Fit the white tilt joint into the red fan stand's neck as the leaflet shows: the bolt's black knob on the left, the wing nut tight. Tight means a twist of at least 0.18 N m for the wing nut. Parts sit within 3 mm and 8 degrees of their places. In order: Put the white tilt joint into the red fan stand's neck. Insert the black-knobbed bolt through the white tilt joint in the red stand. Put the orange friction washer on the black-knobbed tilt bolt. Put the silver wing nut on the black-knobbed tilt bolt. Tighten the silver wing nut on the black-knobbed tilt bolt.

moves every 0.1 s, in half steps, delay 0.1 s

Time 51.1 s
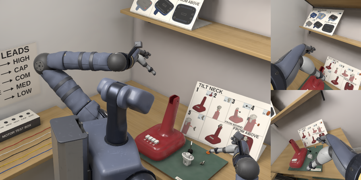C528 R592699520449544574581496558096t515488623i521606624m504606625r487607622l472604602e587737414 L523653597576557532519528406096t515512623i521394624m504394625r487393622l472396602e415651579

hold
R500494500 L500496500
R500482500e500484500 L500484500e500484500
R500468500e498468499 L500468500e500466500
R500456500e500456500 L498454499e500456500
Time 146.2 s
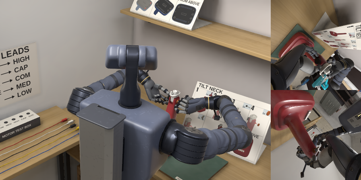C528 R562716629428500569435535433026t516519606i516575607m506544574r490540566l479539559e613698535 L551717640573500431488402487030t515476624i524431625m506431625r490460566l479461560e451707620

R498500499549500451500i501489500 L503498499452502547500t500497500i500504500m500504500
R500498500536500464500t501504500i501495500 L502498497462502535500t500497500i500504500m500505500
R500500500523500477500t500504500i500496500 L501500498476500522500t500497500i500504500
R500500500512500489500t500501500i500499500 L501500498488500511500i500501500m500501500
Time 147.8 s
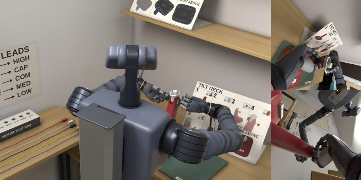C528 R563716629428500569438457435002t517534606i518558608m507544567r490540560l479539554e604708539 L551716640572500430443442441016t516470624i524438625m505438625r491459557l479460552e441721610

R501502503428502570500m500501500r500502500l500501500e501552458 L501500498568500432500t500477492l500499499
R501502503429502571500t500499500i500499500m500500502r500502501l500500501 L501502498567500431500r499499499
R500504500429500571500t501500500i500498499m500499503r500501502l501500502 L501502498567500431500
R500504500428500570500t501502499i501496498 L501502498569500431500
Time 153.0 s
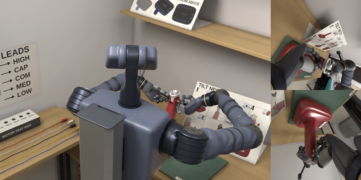C528 R562716629428500569453574451002t517534606i519558608m506543568r491540560l479540554e619694529 L551716640572500431450430448016t516469624i523438625m506438624r490460559l479460553e442718612

R499498502488500511500i500498499r499501500 L503500499569498431500r500499499l500499498e531586432
R499500502489500509500m500500501r500501501l500500501 L500500500558498440500e554580433
R499500502492500509500t500499500m500500502r500500502l500499502 L500502500546500451500
R499500502491500511500i500499500m500500503r500500502 L502502501531500468500t499477492r499499499
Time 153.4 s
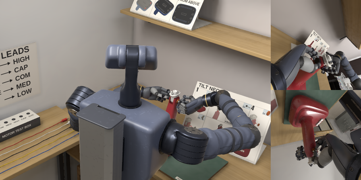C528 R562716629428500569448565445003t517533606i518558608m506544567r490541560l479541554e617695531 L551716640572501431431494428016t516469624i523437625m506437624r490458557l478458551e447735599

R499500502485500516500r500500502 L500500500518500480500
R499500502474500526500t501501499i500497499 L500500500507500490500
R499500502460500539500t501502499m500500499r500500499
R499500502443500554500t502503499i501496498m500500498r500500498l501501499
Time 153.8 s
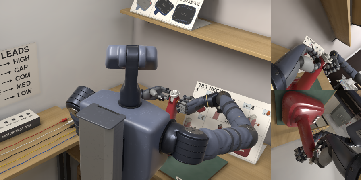C528 R562716629428500569440550438004t516532606i518558608m506544570r490541562l478540556e615697533 L551716640573500431432517429016t517469624i523437625m506438624r490458556l478458551e453739595

R498500503430500566500m500500497r500500497l501501498
R498500503424500575500t502502499i501497499r500501498
R498502503426500573500t502501499i500497499l500500499 Lt498477491r500499500
R498502503438500562500m500500501e474536502
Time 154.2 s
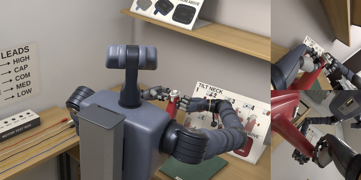C528 R563715629428500569431485429003t516533606i519559608m506544567r490541560l479540554e607704538 L551716640573500431432517428016t517469624i523437625m506438624r490458556l478458551e453739595

R498502503452500547500t503500499i500497499r500500501l500500501
R499502502467500531500m500500502
R499502502481500518500t503501499r500499502
R499502502491500511500t504502499i500496499 Lt497477492
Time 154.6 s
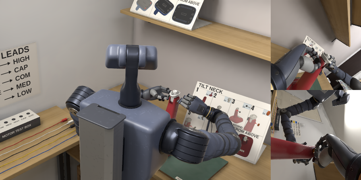C528 R563716629428500569446438443004t514533606i519559608m506544568r490541560l478540555e603710538 L551716640573500431432517428016t516469624i523437625m506438625r490457556l478458551e453739595

Rt504503499m500500499r500500499
Rl500500499
R498500503m500500498
Rt504501499i500497499m500500499
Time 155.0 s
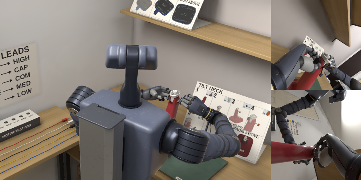C528 R563716629427500569449434446004t513533607i518559608m506544568r490541560l478540555e603711537 L551716640573500431432517428017t516469624i523437625m506438625r490457556l478458551e453739595

R498500503494500506500m500500501r500500501l501500501
R498500503487500513500m500500502
R499500502474500526500m500500503r500500502l501499502
R499500502461500537500t505500499r500500502l500499502
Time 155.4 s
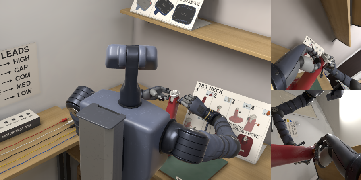C528 R563716629427500569453427450004t513533606i518559608m506544569r490541561l479540555e603712537 L551716640573500431432517428017t516469624i523437625m506437625r490457556l478458551e453739595

R498500503450500546500m500500502 Lt497477491i499510497
R498502503446502553500i500500499
R499502502444502556500t506502499i500499499
R499502502441500557500t506504499i500497499m500500499r500500499l500500499
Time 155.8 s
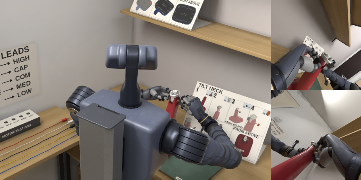C528 R563716630428500569483403483004t511533606i519559608m506544571r490541563l479539557e604720529 L551716640573500431432517428017t515469624i524437625m506437625r490457556l478458551e453739595

R499502502442500555500t507505498i500494498m500500497r500500497l501501498e512530448
R499502502445500555500t508506497i501493497
R501504503448502550500m500500497r500500497l501501498
R501506503454502544500t509505498i500495498m500500497r500500497l500500498
